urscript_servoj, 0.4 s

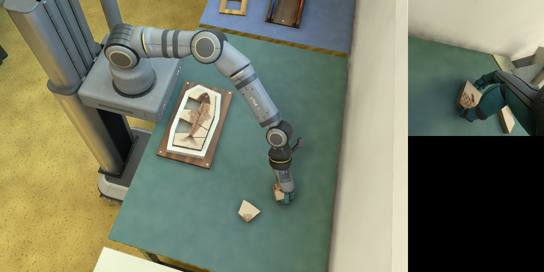R joints -8 72 -40 64 12 30 54, 620 -208 20, 0 0 -100, 46 -89 0, 49, tips 13 7 105, 20 69 106, 5 69 105. Torso joints 569. Base. Camera 483 -627 1025, -13 47 -87, 96 27 0
servoj([-0.1463, 1.2513, -0.7021, 1.1186, 0.2019, 0.5242, 0.9357])
rq_move(100)
set_thumb([0.013, 0.007, 0.105])
set_index([0.020, 0.069, 0.106])
set_middle([0.005, 0.069, 0.105])
set_torso([0.569])
set_base([0.000, 0.000, 0.0000])

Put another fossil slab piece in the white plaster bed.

servoj([-0.1560, 1.2194, -0.7085, 1.1370, 0.1978, 0.5396, 0.9302])
rq_move(153)
set_thumb([0.014, 0.028, 0.102])
set_index([0.019, 0.059, 0.105])
set_middle([0.005, 0.058, 0.103])
set_base([0.000, 0.000, -0.0001])
